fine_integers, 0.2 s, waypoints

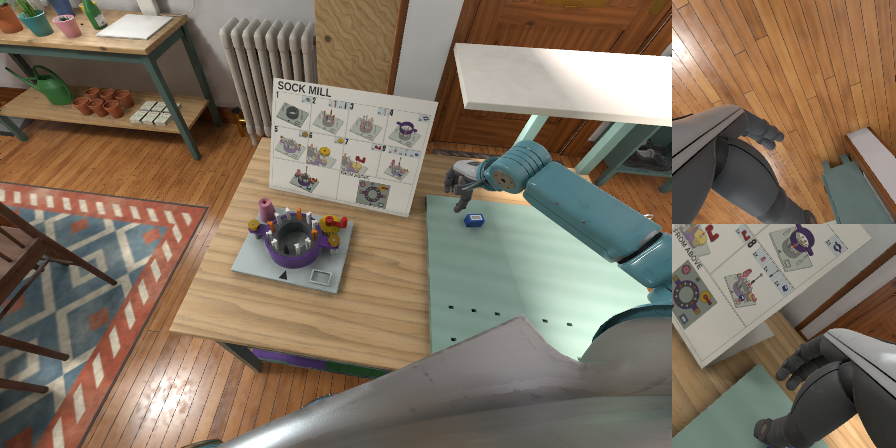R 445 -461 897, 0 0 -100, 95 -32 0, 47, tips 15 16 124, 22 78 125, 4 78 125. L -259 381 640, -95 20 -25, -27 -9 96, 96, tips 15 12 123, 21 -106 124, 4 -106 125. Base. Head -21 54. Camera 113 -26 1427, 55 -21 -81, -36 -93 0
44503,-46058,89658,-25477,-18369,33,4706,1519,1586,12448,2163,7787,12512,362,7798,12532,-25863,38109,64024,13970,-14926,-13070,9600,1521,1198,12310,2118,-10567,12424,410,-10621,12529,0,0,0,-3641,9422

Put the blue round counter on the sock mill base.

42749,-50102,87458,-25507,-18363,50,4733,1511,1524,12448,2157,7752,12504,365,7803,12528,-25854,38108,64024,13969,-14922,-13069,9600,1521,1198,12310,2118,-10567,12424,410,-10621,12529,-2,-2,-1,-3636,9421
